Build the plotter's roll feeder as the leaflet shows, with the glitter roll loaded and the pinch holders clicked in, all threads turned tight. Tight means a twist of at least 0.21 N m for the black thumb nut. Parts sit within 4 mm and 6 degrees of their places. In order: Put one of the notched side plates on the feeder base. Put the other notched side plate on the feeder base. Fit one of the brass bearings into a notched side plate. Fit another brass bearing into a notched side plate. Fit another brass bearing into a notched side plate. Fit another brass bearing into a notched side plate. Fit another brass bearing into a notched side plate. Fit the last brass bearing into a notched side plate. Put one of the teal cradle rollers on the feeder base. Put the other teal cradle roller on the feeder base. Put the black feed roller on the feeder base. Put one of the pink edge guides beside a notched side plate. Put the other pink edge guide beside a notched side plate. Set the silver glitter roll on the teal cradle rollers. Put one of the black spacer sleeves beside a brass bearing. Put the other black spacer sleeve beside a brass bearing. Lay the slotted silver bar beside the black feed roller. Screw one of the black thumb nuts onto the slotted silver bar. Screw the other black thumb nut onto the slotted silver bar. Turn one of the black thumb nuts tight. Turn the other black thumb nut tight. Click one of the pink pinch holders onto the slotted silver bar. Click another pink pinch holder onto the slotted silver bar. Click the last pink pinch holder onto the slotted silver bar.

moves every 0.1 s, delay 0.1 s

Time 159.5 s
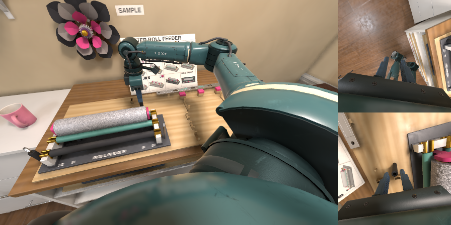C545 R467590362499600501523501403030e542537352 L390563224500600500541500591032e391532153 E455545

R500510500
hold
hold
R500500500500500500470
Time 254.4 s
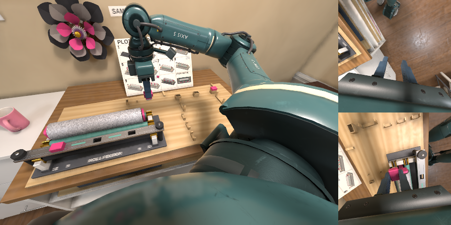C545 R479566338500600501526501404023e550533351 L390564225500600500458499409037e391532153 E455545

R453500457
R453501457e445487494
R454503458e447483489
R458512462
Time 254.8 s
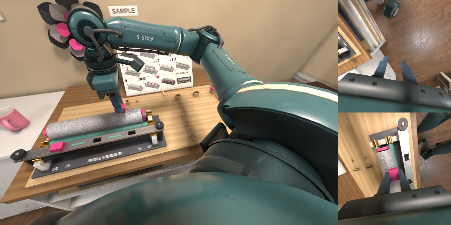C545 R459567320500600501526501404023e525529350 L390564225500600500458499409037e391532153 E455545

R464521468
R475524478
R485519487
R493511494
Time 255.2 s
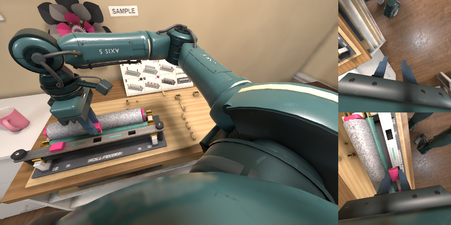C545 R444574306500600501526501403023e507529345 L390565225500600500458499409037e391532153 E455545

hold
hold
hold
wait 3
R501503500
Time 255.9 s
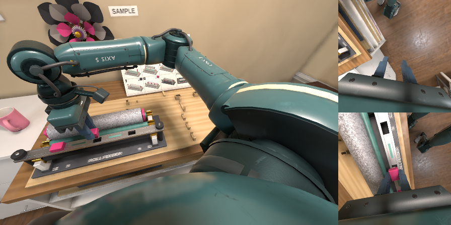C545 R442577304499600501526501404023e505530344 L390565225500600500458500409037e391532153 E455545

R502505499
R502507499
R501508500
R500509500
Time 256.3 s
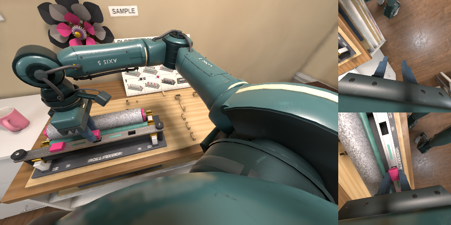C545 R442579304500600501526501404023e506531344 L390565225500600500458500409037e391532153 E455545

R500510500
R500511500500500501500
R501513500
R501513500
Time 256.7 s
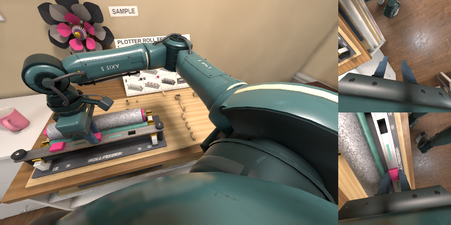C545 R442582304498600501526501404023e506533345 L390565225500600500458500409037e391532153 E455545

R501513500
R501512500
R501508500
R501506500
R501504500
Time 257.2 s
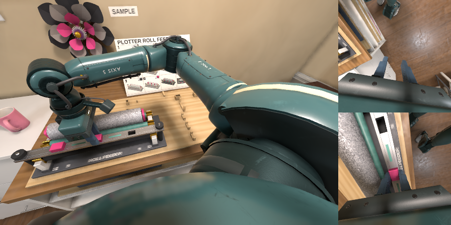C545 R442584304498600501526501403023e506534345 L390565225500600500458500409037e391532153 E455545

R501501500
R501499500
R501498500
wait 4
R501498500500500499510
R501498500500500499509
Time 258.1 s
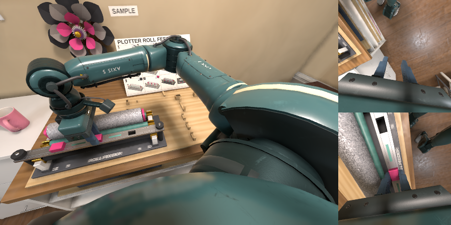C545 R442584304498600501526501403023e506534345 L390564225500600500458500409037e391532153 E455545

hold
hold
hold
hold
R500491500
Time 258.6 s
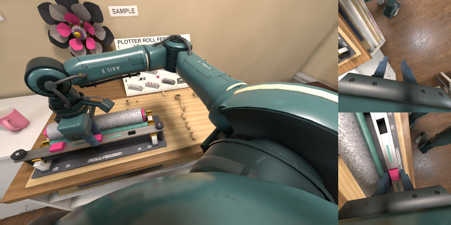C545 R442583304499600501526501404032e506534345 L390565225500600500458500409037e391532153 E455545

R500482501
R503477503
R508478506
R518485514
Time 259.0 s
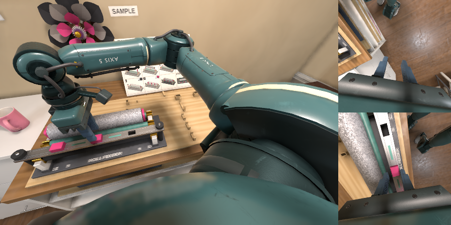C545 R443576305499600501526501404032e507531345 L390565225500600500458500409037e391532153 E455545

R528495522500500500504
R539500530
R546500535
R549500538e561502508
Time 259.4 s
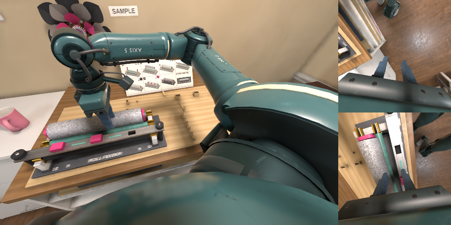C545 R457573315499600501526501403036e520530349 L390565225500600500458500409037e391532153 E455545

R549500538
R549500538
R550500538500501499500
R549500538
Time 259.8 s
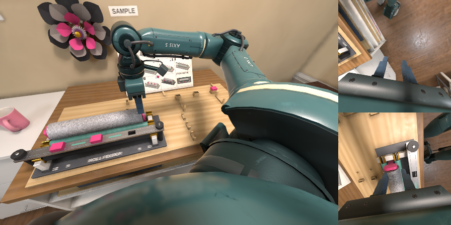C545 R480573334499600501526501403036e553533350 L390564225500600500458500409037e391532153 E455545

R549500538
R550501538
R549500538
R549499539
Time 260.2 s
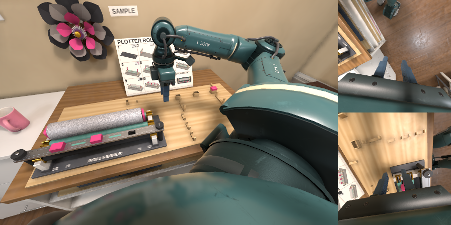C545 R501573350499600500525501403036e575536343 L390564225500600500458500409037e391532153 E455545

R549500538
R549500538
R549500538
R549499538
